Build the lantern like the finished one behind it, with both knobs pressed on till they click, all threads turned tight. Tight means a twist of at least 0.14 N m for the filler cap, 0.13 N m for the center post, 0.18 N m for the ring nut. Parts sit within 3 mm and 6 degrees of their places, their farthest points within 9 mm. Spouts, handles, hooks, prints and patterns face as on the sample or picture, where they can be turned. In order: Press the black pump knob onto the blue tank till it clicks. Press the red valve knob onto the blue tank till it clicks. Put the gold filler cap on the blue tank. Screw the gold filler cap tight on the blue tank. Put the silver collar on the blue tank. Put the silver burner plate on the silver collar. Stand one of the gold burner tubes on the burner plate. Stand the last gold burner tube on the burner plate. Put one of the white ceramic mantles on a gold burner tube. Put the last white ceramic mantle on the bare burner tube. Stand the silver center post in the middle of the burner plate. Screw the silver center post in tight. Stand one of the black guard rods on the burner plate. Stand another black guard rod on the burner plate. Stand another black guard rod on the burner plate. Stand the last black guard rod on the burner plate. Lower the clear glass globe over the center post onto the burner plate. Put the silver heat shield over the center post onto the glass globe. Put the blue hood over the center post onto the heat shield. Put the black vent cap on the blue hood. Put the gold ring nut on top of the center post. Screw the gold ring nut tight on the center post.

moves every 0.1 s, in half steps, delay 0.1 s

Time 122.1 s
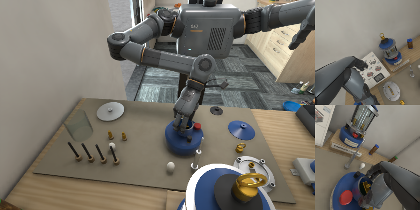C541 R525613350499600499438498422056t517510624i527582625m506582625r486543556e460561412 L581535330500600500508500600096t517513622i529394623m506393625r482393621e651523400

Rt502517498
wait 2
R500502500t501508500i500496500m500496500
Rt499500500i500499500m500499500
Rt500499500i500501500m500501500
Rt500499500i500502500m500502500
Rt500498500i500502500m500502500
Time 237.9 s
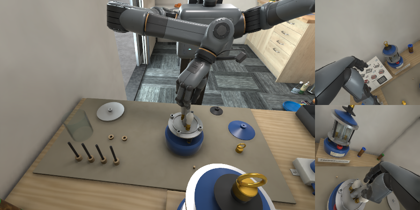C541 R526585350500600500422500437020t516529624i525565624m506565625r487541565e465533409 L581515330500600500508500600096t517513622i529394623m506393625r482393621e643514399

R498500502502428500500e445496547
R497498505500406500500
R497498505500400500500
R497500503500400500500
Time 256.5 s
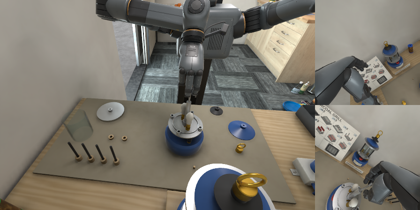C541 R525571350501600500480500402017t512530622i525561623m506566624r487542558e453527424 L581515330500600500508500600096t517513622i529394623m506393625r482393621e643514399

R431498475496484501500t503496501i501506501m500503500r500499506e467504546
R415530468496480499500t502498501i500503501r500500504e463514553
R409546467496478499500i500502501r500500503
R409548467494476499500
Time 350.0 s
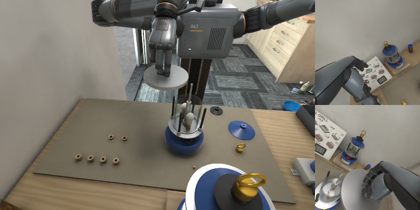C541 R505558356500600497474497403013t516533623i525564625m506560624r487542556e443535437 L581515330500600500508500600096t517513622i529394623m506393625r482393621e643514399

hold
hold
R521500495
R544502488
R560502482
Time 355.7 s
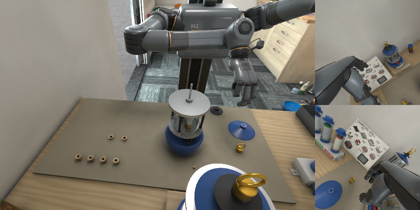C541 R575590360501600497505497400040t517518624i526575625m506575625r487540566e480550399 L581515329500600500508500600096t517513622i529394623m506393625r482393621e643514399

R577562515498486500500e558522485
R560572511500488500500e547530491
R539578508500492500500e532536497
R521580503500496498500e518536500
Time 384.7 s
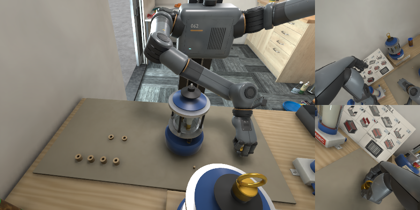C541 R579634336500600500497500400017t517529623i525563624m506563625r487540564e500556394 L602515345500600500508500600096t517513622i529394623m506393625r482393621e664518412

hold
Rt501512497r500500497
hold
hold
R500480500r500501498e500484498
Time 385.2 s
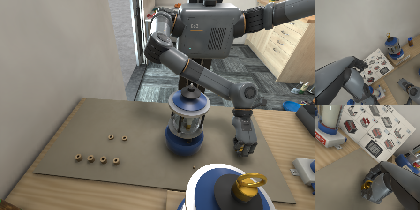C541 R579634336500600500497500400017t517529623i525562624m506562624r487540560e500556394 L602515345500600500508500600096t517513622i529394623m506393625r482393621e664518412

R500456500e494466499
R500432500t501514496m500492497r500501498
R498414502r500501498
R491404504t501515496i499493498
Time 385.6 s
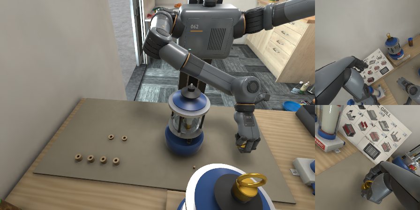C541 R579626336500600500497500400017t517529623i525562624m506562624r487541558e498551394 L602515345500600500508500600096t517513622i529394623m506393625r482393621e663518412

R479400507t502517495m500491497r500501499e471444509
R465404510t502518494i499492497m500490496e462444513
R454410513e449448520
R442418515e440454526
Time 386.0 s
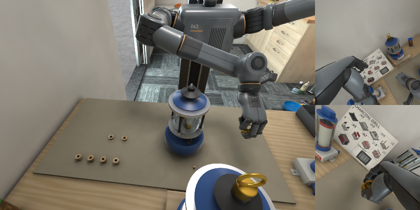C541 R575605337500600500497500400016t517530623i525562624m506562625r486542556e492539396 L603515345500600500508500600096t517513622i529394623m506393625r482393621e663518412

R432422517e435460531
R428426518e435460537
R428426518
R430426518
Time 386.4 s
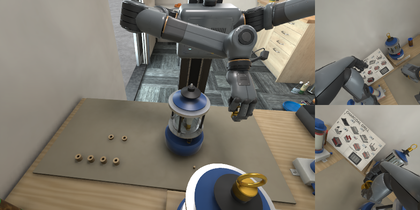C541 R561588341500600499497499400016t517530623i525562624m506562625r486542556e478530403 L602515345500600500508500600096t517513622i529394623m506393625r482393621e663518412

R428428518
R428426518
R428426518
R430426518
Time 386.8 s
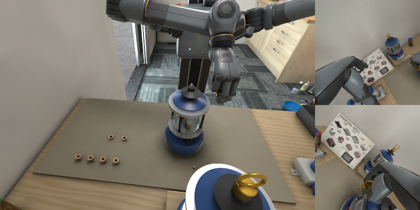C541 R546572345500600499497499400016t517530623i525562624m506562625r486542556e465524413 L602515345500600500508500600096t517513622i529394623m506393625r482393621e663518412

R430428516e461474556
R434436517
R442452515
R461486509
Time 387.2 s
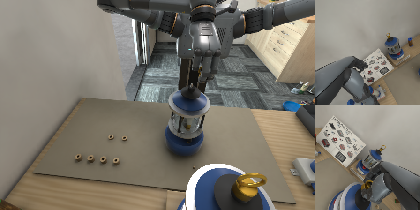C541 R531557349500600499497499400016t517530623i525562624m506562625r486542556e456519425 L602515345500600500508500600096t517513622i529394623m506393625r482393621e663518412

R480516502
R494520499
hold
R502500502
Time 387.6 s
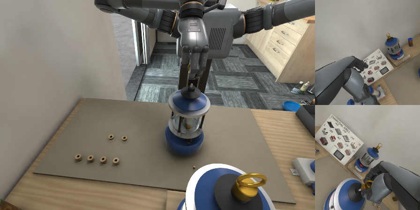C541 R525557350500600500497500400016t517530623i525562624m506562625r486543556e452520429 L602515345500600500508500600096t517513622i529394623m506393625r482393621e663518412

hold
hold
hold
hold
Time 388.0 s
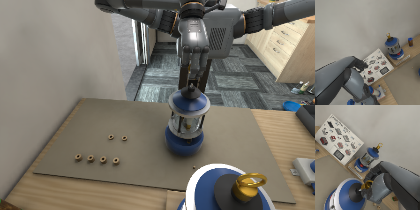C541 R525557350500600500497500400016t517530623i525562624m506562625r486543556e452520429 L602515345500600500508500600096t517513622i529394623m506393625r482393621e663518412

hold
hold
R500512498500506500500
R500524498500512500500
R502526498500510500500
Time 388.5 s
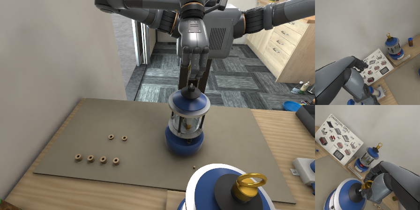C541 R525558350500600500495500400016t517530623i525562624m506562625r486543556e452521429 L602515345500600500508500600096t517513622i529394623m506393625r482393621e663518412

R502522498500506500500
R500518500
R500516502
hold
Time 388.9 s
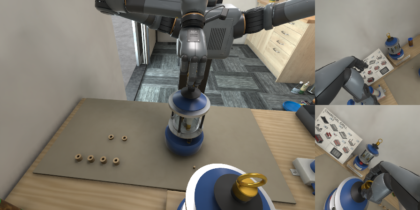C541 R525563349500600500490500400016t517530623i525562624m506562625r486543556e453522427 L602515345500600500508500600096t517513622i529394623m506393625r482393621e663518412

hold
R500500500
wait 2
R500504500
R500510500
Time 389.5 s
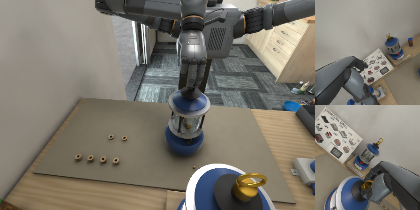C541 R525564350500600500490500400016t517530623i525562624m506562624r486543556e452523427 L602515345500600500508500600096t517513622i529394623m506393625r482393621e663518412

R500510500502500500500
R500508500502506500500
R500508498502538500500
R500508498502574500500e544482457
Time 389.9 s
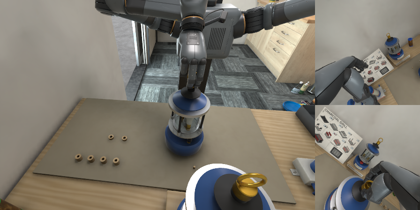C541 R526565350500600499488499401015t517530623i525562624m506562624r486543556e453523427 L602515346500600500508500600096t517513622i529394623m506393625r482393621e663518412

R500508498502590500500e560478447
R500508498500594500500e567482444
R500508500500594502500e575468452
R500508500502588502500e579450470
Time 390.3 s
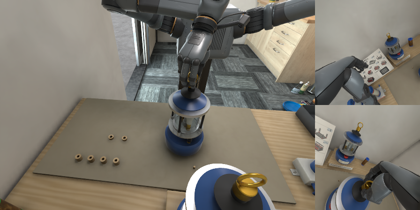C541 R526565349501600500434500425015t517530623i525561624m506562624r486543556e464519417 L603515346500600500508500600096t517513622i529394623m506393625r482393621e663518412

R500508500500556502500e555462488
hold
hold
hold
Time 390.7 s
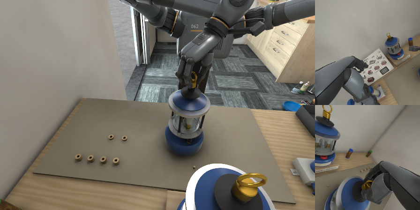C541 R526565349499600499409499459015t517530623i525561624m506562624r486543556e475511413 L603515345500600500508500600096t517513622i529394623m506393625r482393621e663518412

R500506500t501513497i500495499m500492497
R500504500t500504499i500498500m500497499e503488505
R500504500t500499500i500501500m500501500e506484507
R500504502502494500500t500499500i500501500e500486510
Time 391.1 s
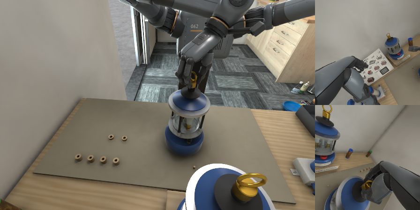C541 R525565349499600500409499459016t517529623i525562624m506562624r486543556e475510414 L602515345500600500508500600096t517513622i529394623m506393625r482393621e663518412

R500502502502462498500t500499500i500502500m500502500e472496523
R498500502500426498500t500498500i500502500m500502500
R499498504500410500500t500497500i500503500m500503500
R497498503500406500500
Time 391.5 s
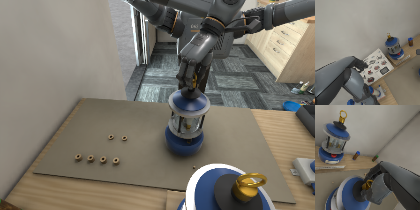C541 R526565349500600500424500435021t517527623i525564624m506565625r486543556e469510418 L603516345500600500508500600096t517513622i529394623m506393625r482393621e663518412

R498500500500406500500t500499500m500503500r500499502
R500502500500408500500i500502500r500499505
R502500500502408498500t500499500r500497506
R500500500502406498500i500502500r500498506
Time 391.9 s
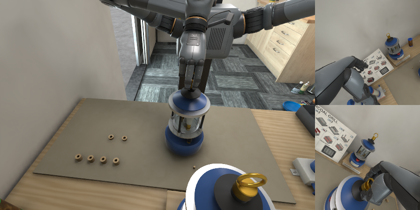C541 R525565350499600500483500401026t517525623i525567624m506568625r487542558e455516428 L602515345500600500508500600096t517513622i529394623m506393625r482393621e663518412

R498500500500406498500r500499505e472518531
R498498498500408498500r500501504
R500498498500408500500
R500500498502406500500
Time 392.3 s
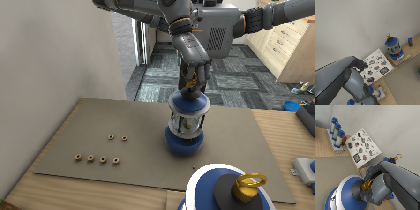C541 R525565350499600500551500414028t517525623i525569624m506569625r487540565e449520435 L602515345500600500508500600096t517513622i529394623m506393625r482393621e663518412

R502500498502406500500r500500501
R502498498500406500500e523520450
R500498498500406500500
R500500500502406500500t500501501i500499501m500498500
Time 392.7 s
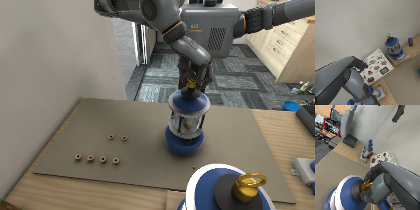C541 R525565349499600500595501467028t517525623i526569624m506569625r487541567e451525427 L602515345500600500508500600096t517513622i529394623m506393625r482393621e663518412

R502500500502406500500t500502500i500500501e554522430
R502500500500414502500t501509498i500496499m500495498r500500498
R500500500500446502500t500502500i500498500m500499500r500499500
Rt500500501i500499500r500499500
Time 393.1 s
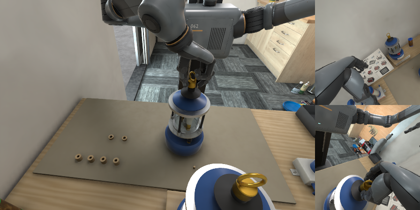C541 R525565349501600500594500534024t517527623i525568625m506566624r487540567e462529413 L602515345500600500508500600096t517513622i529394623m506393625r482393621e663518412

R500500502500496502500t500498501m500502501r500500501
Rt500498500i500497500m500498500
Ri499494500m500495500
hold
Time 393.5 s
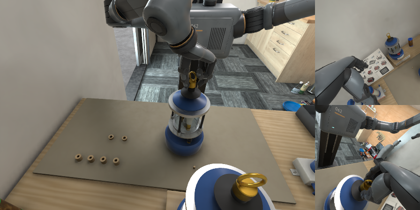C541 R525565349500600500590500543024t517526624i525566625m506566624r487540567e464530411 L602515345500600500508500600096t517513622i529394623m506393625r482393621e663518412

Rm500495500
R498500500i500500499m500495500
Rm500495500
Rt500501500i500498499m500500499
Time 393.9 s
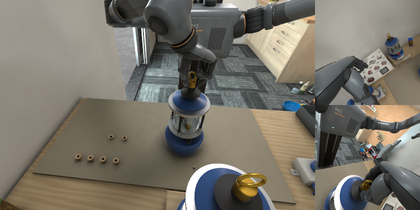C541 R525565349500600500590500543020t517525623i525563625m506560625r487540567e464530411 L603515345500600500508500600096t517513622i529394623m506393625r482393621e663518412

Rt501508499i499494499m500497498r500500499
Rt501515497i499490498m500494497r500500497
hold
Rt501512497r500500497
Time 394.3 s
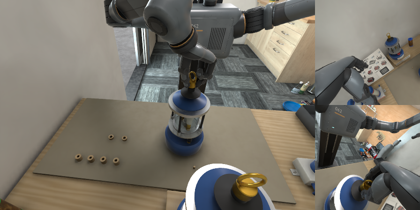C541 R525565349500600500590500543016t516528623i525562625m506558624r487540565e464530411 L603515345500600500508500600096t517513622i529394623m506393625r482393621e663518412

Rt502513497i499490497m500494498r500500497
R498500500500506500500i499489497r500500497
R498500500500540500500r500500497
R498502500500574500500t502514496r500500497e451482554
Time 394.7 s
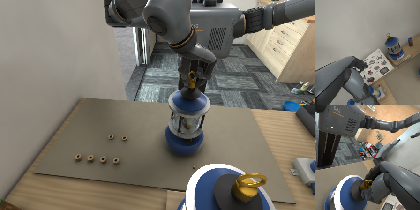C541 R525565349500600500593500538015t516528623i525562625m506557624r487540561e463530412 L603515345500600500508500600096t517513622i529394623m506393625r482393621e663518412

R497502503500590500500t502517495i499488496m500495497
R497502503500594498500t503519494i499487496m500494497r500501497
R498502502500596498500m500493497e460472568
R501502504500594500500
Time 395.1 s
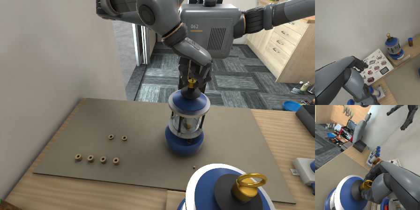C541 R525565349500600500596500472014t516529623i525562625m506557624r487541558e453526424 L602515345500600500508500600096t517513622i529394623m506393625r482393621e663518412

R501502504498594500500i499486495r500501499
R501502504498594500500
R503502503500594500500
R503502503500592500500
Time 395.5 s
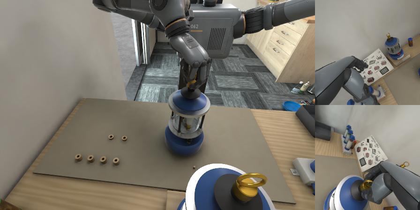C541 R525565349499600500556501417014t516529623i525562625m506557624r487542557e449521434 L602515345500600500508500600096t517513622i529394623m506393625r482393621e663518412

R505502505500594500500e521476483
R505502503498594500500
R505502503498594500500
R507502503500594500500e556472448
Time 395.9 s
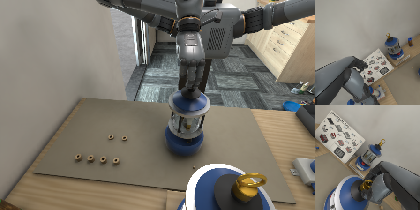C541 R524565349500600500489500401014t515529623i525562625m506557624r487542557e453516431 L602515345500600500508500600096t517513622i529394623m506393625r482393621e663518412

R506502501500594502500
R506502501500594502500t505519494r500501500
R506502499500594502500e577478450
R506502499500588502500e579474460
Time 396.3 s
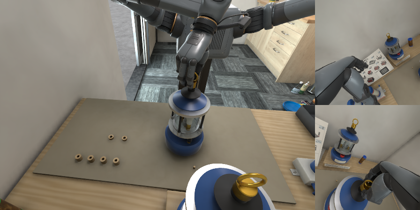C541 R525565350501600500428500431014t516528623i525562625m506557624r486543557e465511420 L602515346500600500508500600096t517513622i529394623m506393625r482393621e663518412

R508500498500556502500
R505500497
R503502497500504500500
hold
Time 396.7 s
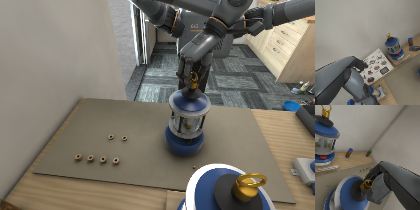C541 R525565350500600500409500459014t516529623i525562625m506557624r486543557e476508415 L602515345500600500508500600096t517513622i529394623m506393625r482393621e663518412

hold
hold
Rt504514496i499489496m500496498
Rt501505499i500496499m500498499
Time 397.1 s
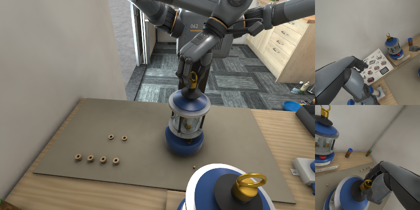C541 R525565350500600500409500459014t516529623i525562625m506557624r486543557e476508415 L602515346500600500508500600096t517513622i529394623m506393625r482393621e663518412

Rt500499500i500501500m500501500
Rt500499500i500501500m500501500
Rt500498500i500502500m500502500
Rt500498500i500502500m500502500
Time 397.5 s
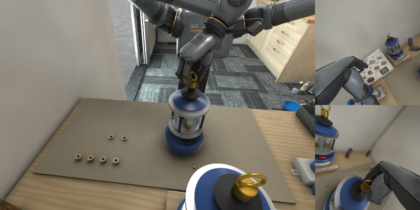C541 R525565350500600500409500459018t516527623i525564625m506558624r486543557e476508415 L602515346500600500508500600096t517513622i529394623m506393625r482393621e663518412

Rt500495500i501507500m500507500r500499501
Rt501495500i501506499m500511500r500499505
Rt501498500i500504499m500512500r500497507
Rt501501500m500507500r500498507
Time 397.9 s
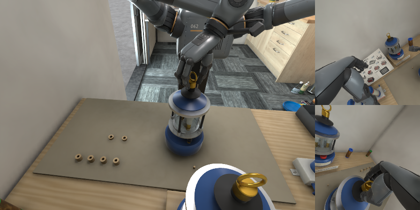C541 R526565349500600500409500459030t516522623i526570625m506568624r487542559e476508415 L602515345500600500508500600096t517513622i529394623m506393625r482393621e663518412

Rm500501500r500499505
R498498502m500498500r500500503
Ri500499500r500500502 L498500500
R498500500
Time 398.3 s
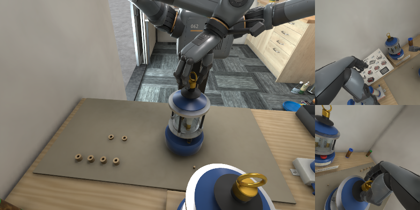C541 R526565349500600500409500459030t517524623i526570624m506571624r487540566e476508415 L602515345500600500508500600096t517513622i529394623m506393625r482393621e663518412

Rm500499500
hold
hold
R502500500500460500500t500501500
R504500499500422500500t501507499i500497500m500497500r500500499e443506538
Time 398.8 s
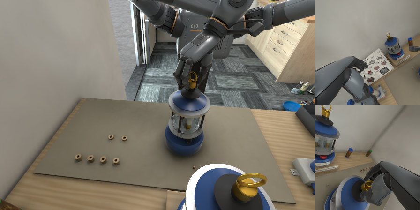C541 R525565349500600500410500456029t517524623i526569624m506570624r487540567e476508415 L602515345500600500508500600096t517513622i529394623m506393625r482393621e663518412

R500500502500408500500t500502500i500499500m500499500r500501500 L498498502
R499498504500406500500t501508498i500496499m500496499r500500498
R498498502502406500500t499497500i500501500m500501500r500500501
R500500500502404500500t499497501e439524555
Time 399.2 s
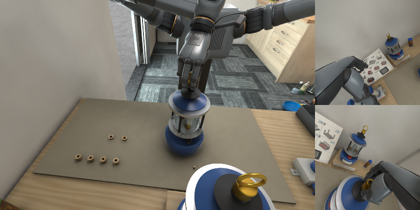C541 R526565350499600500458500409021t517529622i525566624m506567624r487540566e463511423 L602515346500600500508500600096t517513622i529394623m506393625r482393621e663518412

R500500500500404498500t499495502i500503501
R500500502500406498500t500498501
R498498500500406498500
R498498498500404498500
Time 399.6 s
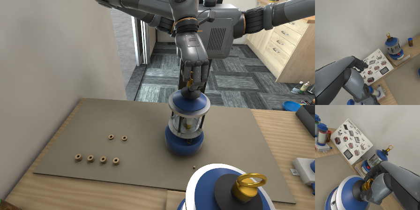C541 R526565350499600501526501404028t517524624i526569625m506569624r487540567e452517433 L602515345500600500508500600096t517513622i529394623m506393625r482393621e663518412

R498500498500404498500e495512497
R500500498500406500500
R502498498500406500500
R500498500502406500500
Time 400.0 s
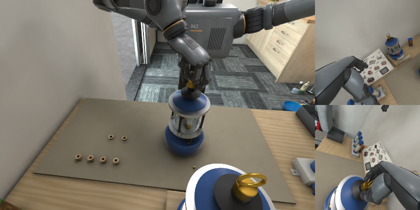C541 R525565350499600500583501444028t517524624i526569625m506569624r487540567e450520433 L602515345500600500508500600096t517513622i529394623m506393625r482393621e663518412

R500498498502406500500
R500500498500404500500t500502500i500498500m500498501e544524431
R502500498500404500500t500506499i500497500m500499500r500500499
R502500500500412500500t500502500i500498500m500499500r500500499
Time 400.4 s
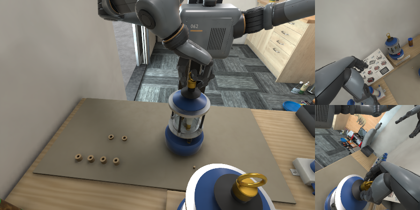C541 R525565349500600499599500511027t517525624i525568625m506568625r487540567e456526421 L602515345500600500508500600096t517513622i529394623m506393625r482393621e663518412

R502500500502444502500r500500499
Rr500500501
R498498502t500499500r500500501
Rt500503500i500497500m500498500
